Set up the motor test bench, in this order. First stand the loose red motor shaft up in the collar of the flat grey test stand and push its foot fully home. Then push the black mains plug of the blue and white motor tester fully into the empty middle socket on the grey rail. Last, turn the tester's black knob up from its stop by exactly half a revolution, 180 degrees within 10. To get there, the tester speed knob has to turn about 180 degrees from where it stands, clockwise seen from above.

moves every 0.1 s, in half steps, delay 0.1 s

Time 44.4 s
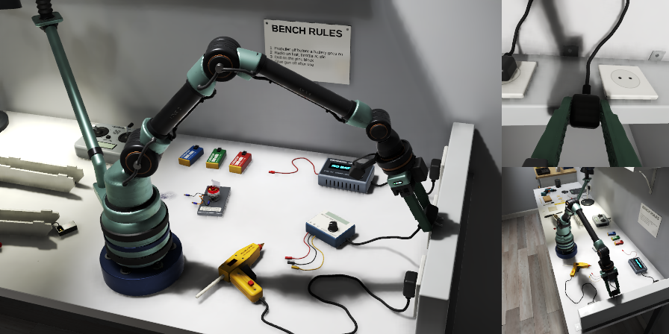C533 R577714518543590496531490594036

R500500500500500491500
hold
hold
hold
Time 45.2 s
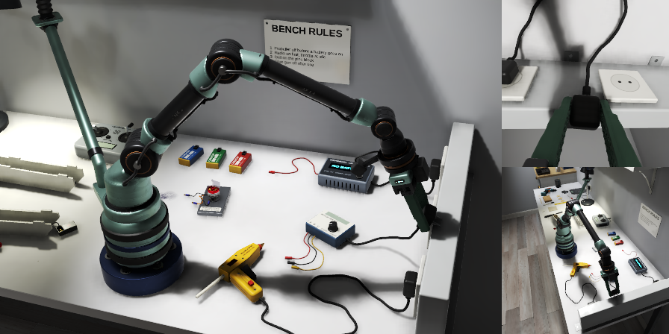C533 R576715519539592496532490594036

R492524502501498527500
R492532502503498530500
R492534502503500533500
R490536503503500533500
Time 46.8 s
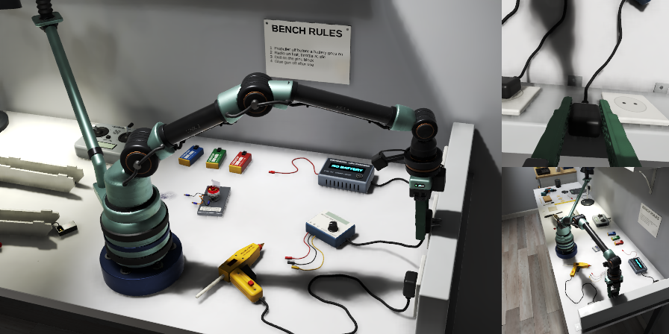C533 R574720519507600499532498595036

R468504516
R460510527500498500500
R473526545
R497536559501500502500
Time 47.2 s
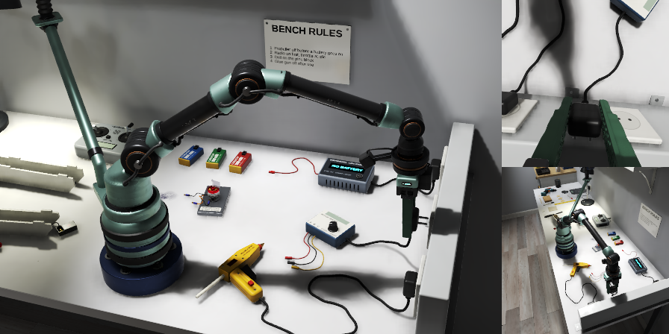C533 R568722524506600500531498595036

R511544568501502502500
R515544567
R518540552
R519534533
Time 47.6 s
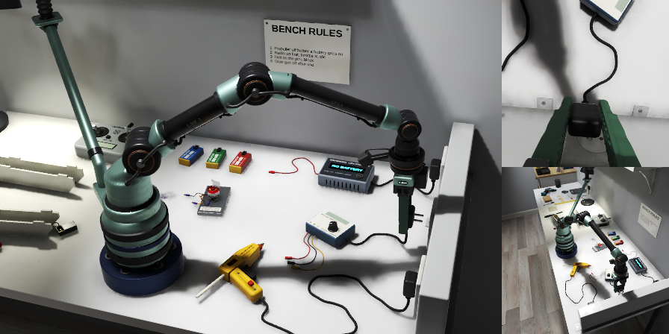C533 R570731537505600500532498595036

R511518515
R503506505
hold
hold
R505500497
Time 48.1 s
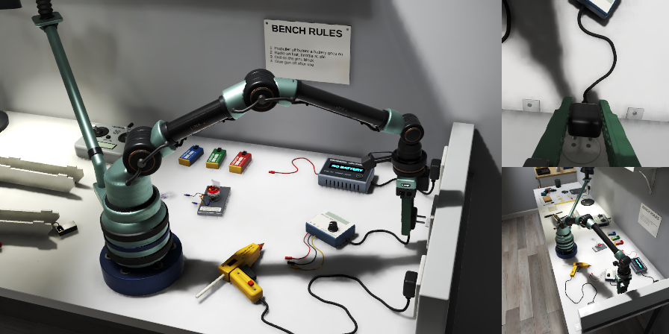C533 R572734540505600500532498595036

R511500496
R513500495
R511500496
R513500495
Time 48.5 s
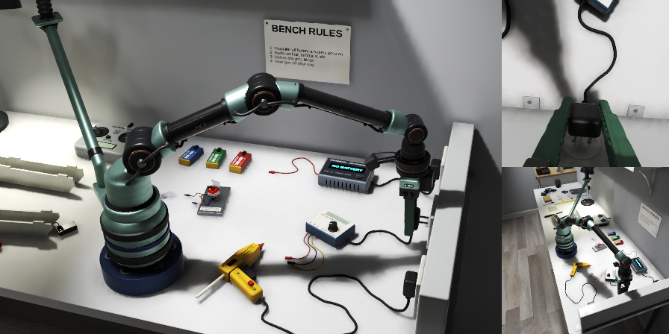C533 R574734539505600500532498595036

R513500495
R510500497
hold
hold
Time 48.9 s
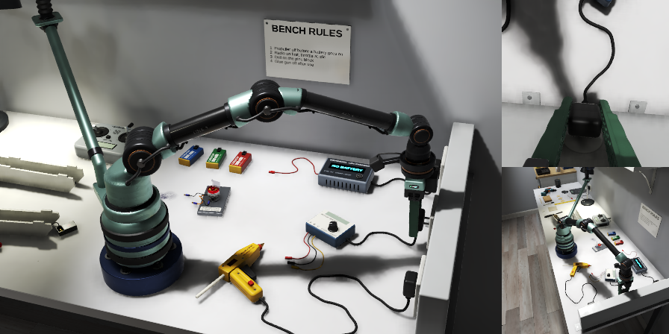C533 R576735539505600500532498595036

R510500497499502498500
R518500495
R523500492
R523500492500502500500
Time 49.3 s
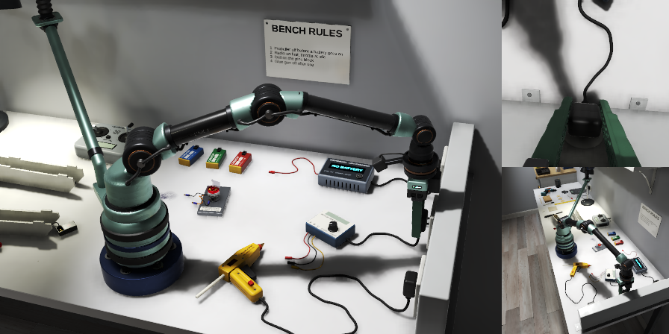C533 R578734538504600500533498594036

R527502491
R526502492
R500500500500500500500
hold
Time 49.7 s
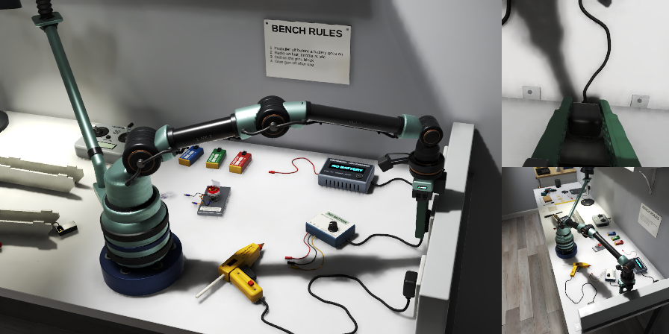C533 R579735537503600500533499594036

hold
hold
hold
R497500502501500497500
R493502504500500496500
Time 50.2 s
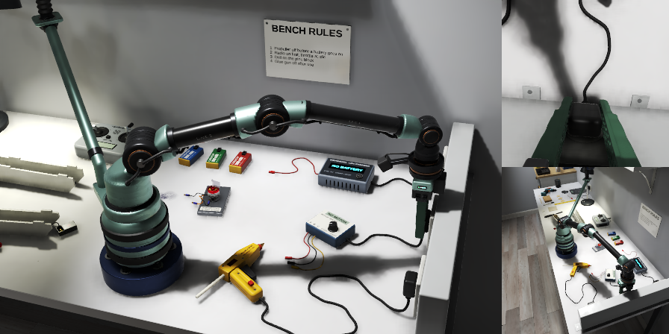C533 R579735537503600500533499594036

hold
hold
hold
R497500502
